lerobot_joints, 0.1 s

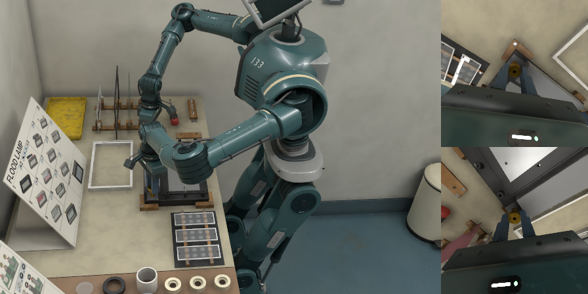R joints 87 43 -117 105 79 -62 -94, 419 -196 76, 1 0 -100, 35 94 0, 25. L joints 77 28 -104 99 -105 73 99, 420 89 75, 0 0 -100, 42 -91 0, 25. Torso joints 451. Base. Camera 428 1299 1124, -14 -79 -59, -99 13 7
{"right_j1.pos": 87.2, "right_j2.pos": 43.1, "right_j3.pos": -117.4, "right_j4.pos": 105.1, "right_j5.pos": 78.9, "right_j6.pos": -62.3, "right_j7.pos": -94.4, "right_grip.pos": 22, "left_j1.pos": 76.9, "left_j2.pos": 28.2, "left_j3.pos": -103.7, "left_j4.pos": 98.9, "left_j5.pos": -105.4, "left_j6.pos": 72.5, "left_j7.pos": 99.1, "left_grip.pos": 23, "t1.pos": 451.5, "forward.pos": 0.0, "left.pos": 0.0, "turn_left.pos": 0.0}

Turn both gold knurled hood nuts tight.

{"right_j1.pos": 85.3, "right_j2.pos": 43.7, "right_j3.pos": -115.2, "right_j4.pos": 104.9, "right_j5.pos": 78.0, "right_j6.pos": -63.3, "right_j7.pos": -64.9, "right_grip.pos": 0, "left_j1.pos": 78.3, "left_j2.pos": 27.6, "left_j3.pos": -105.9, "left_j4.pos": 98.7, "left_j5.pos": -104.4, "left_j6.pos": 70.8, "left_j7.pos": 69.5, "left_grip.pos": 0, "t1.pos": 453.2, "forward.pos": 0.1, "left.pos": 0.0, "turn_left.pos": 0.0}
